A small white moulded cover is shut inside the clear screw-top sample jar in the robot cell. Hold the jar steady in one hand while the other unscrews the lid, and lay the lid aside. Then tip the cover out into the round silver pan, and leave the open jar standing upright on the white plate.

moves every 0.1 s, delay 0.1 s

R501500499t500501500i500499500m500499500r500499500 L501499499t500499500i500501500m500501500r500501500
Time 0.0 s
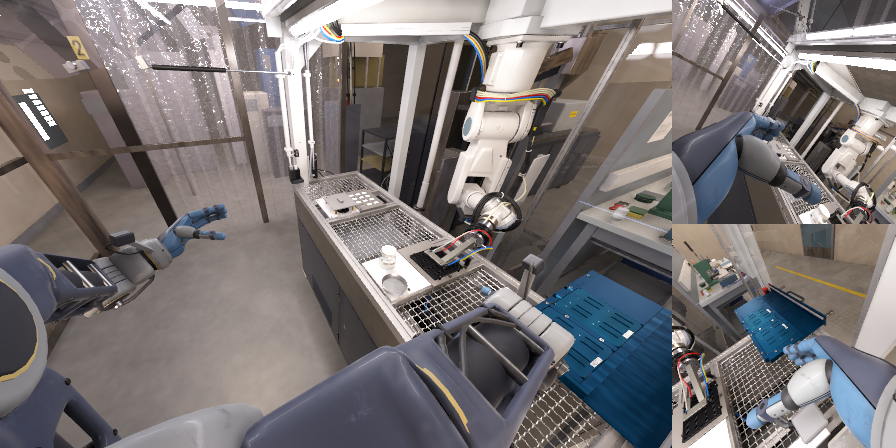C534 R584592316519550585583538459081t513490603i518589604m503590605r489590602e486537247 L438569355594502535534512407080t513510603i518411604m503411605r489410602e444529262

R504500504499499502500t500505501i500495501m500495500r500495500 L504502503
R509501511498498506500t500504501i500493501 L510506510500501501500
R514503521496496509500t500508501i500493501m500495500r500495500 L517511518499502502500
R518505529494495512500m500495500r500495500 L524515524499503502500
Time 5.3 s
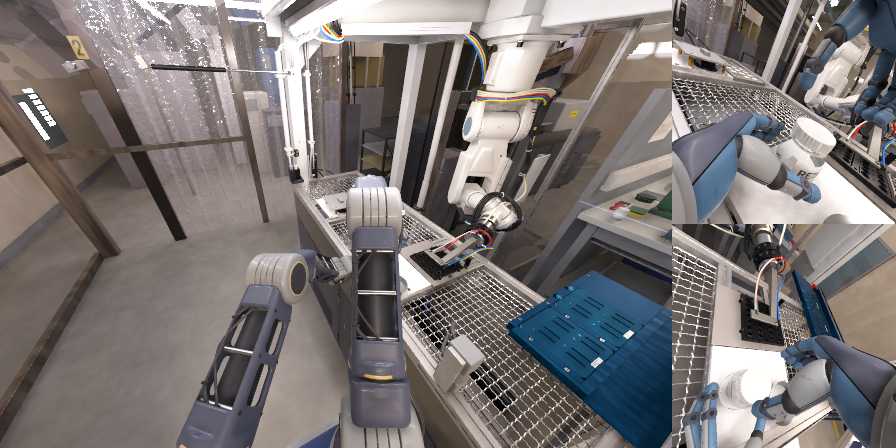C534 R553627411500600500594500465068t513499604i518580606m503579605r490580602e519556341 L549649411597526499499500400080t513509603i518412604m503411605r489411602e473588330

L509499498
L505499498
L502499499
hold
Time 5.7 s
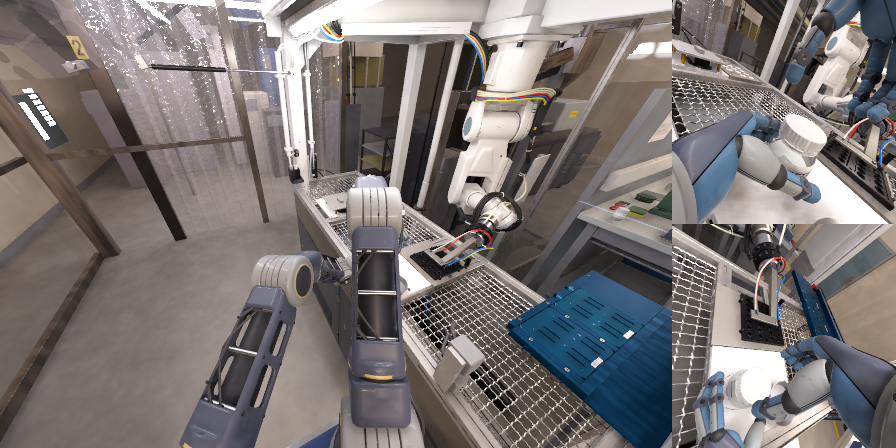C534 R553627411500600500594500465068t513499604i518580606m503579605r490580602e519556341 L551649411597526499499500400080t513509603i518412604m503411605r489411602e475589330

hold
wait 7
R499502499 Lt500492501i500506501m500506500r500506500
R499505499 Lt500484501i500515501m500512500r500512500
R499508499 Lt500485501i500515501m500512500r500512500
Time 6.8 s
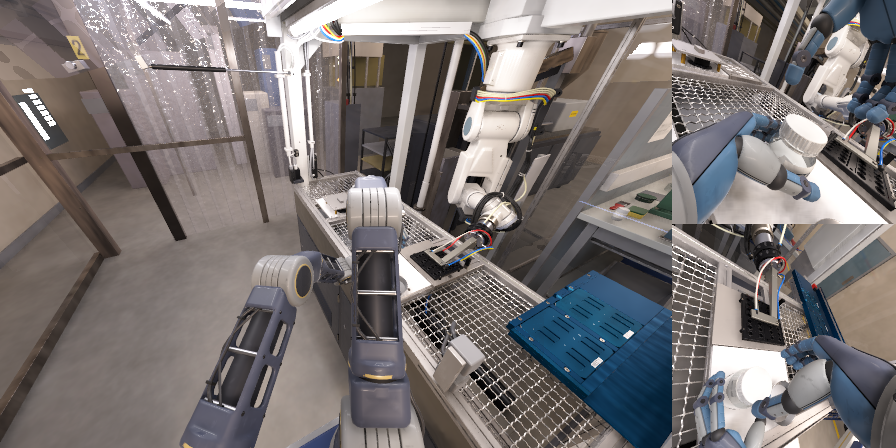C534 R552628411500600500594500465068t513499604i518580606m503579605r490580602e519556341 L551649411597526499499500400072t513503604i518418605m503417605r490416602e475589330

R499510499 Lt500488500i500512500m500512500r500512500
R499512500 Lt500499500i500499500m500501500r500507500
R499513500 Lt501483499i500508500m500502500
R499513499 Lt502465494i499518499m500506499r500504500
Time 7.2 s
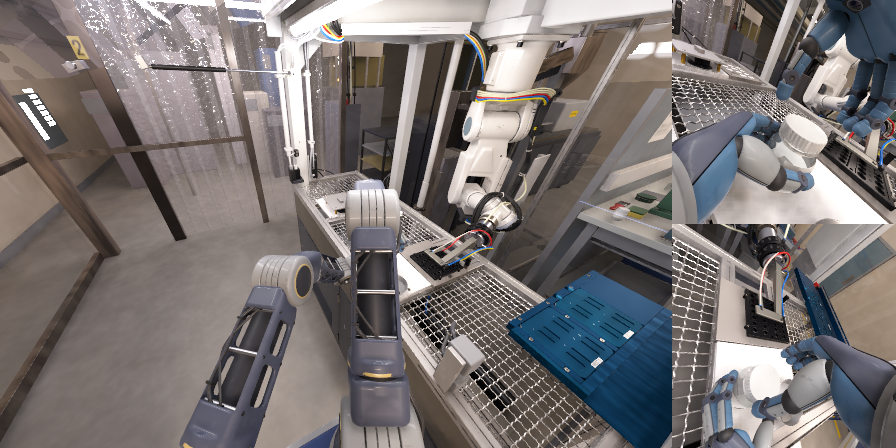C534 R552633412500600500594500465068t513499604i518580606m503579605r490580602e518558343 L551649411597526499499500400059t513496604i518425605m503424605r489426602e475589330

R499511499 Lt503454488i499526497m500512499r500506500
R500510499 Lt502457488i499526497
R500509499 Lt502456486i500529495m501515498r501507500
R500507499
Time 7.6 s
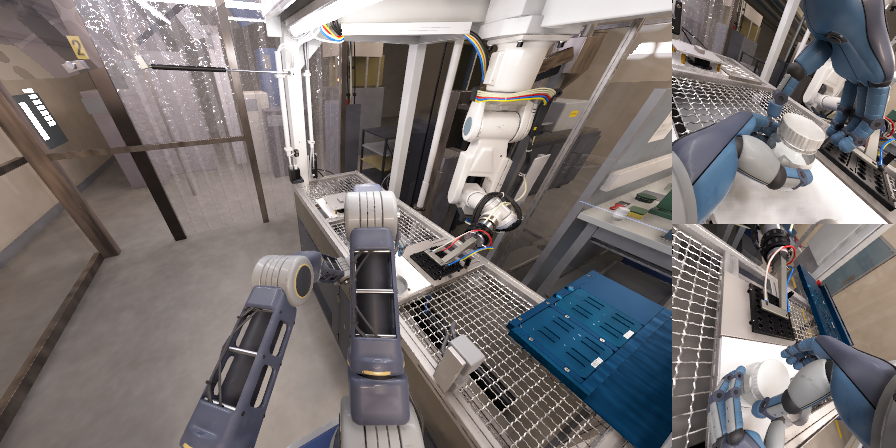C534 R552638412500600500594500465068t513499604i518580606m503579605r490580602e518559344 L551649411597526499499500400055t514493605i517425605m503424605r489426602e475589330

R500504499 Lt502458487i500528496
R500501498 Lt501462490i499524497m500513498r500506500
Lt500468493i499520498m500510499r500505500
Lt499475496i499516499m500508499r500504500
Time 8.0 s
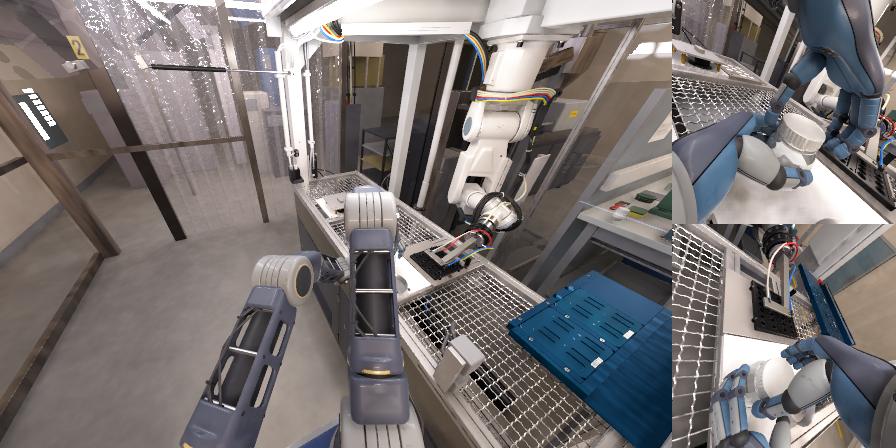C534 R552640412500600500594500465068t513499604i518580606m503579605r490580602e518560344 L551649411597526499499500400056t514493605i518425605m503425605r489426602e475588330

Lt499480498i499513500m500506500r500503500
Lt499483499i499511500m500505500
Lt499482499i499512500
Rt500505500i500497500m500495500r500495500 Lt501469494i499519498m500509499r501504500
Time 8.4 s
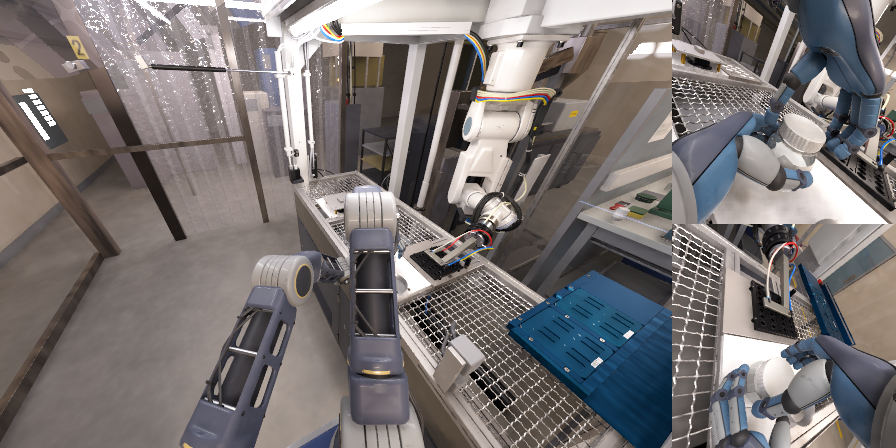C534 R552640412500600500594500465068t513499604i518580606m503579605r490580602e518560344 L551649411597526499499500400057t513495605i518425605m503425605r489426602e475589330

Lt503455487i499527496m500514498r501506500
Rt500505500m500495500r500495500 Lt503455486i499528496r501507500
Rt500505500i500497500m500495500r500495500 Lt503455486
Rt500505500m500495500r500495500 Lm501514498
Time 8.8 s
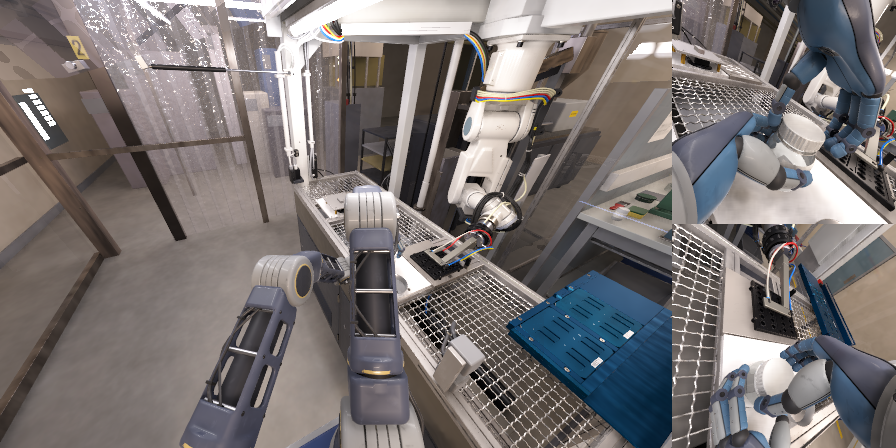C534 R552640412500600500594500465058t513504604i518576606m503574605r490574602e518560344 L551649411597526499499500400055t513493605i517426605m503425605r490426602e475588330

Rt500505500i500497500m500495500r500495500 Li500528495
R500499499t500499500i500497500m500495500r500495500
Ri500497500m500495500r500495500
Ri500497500m500500499r500495500
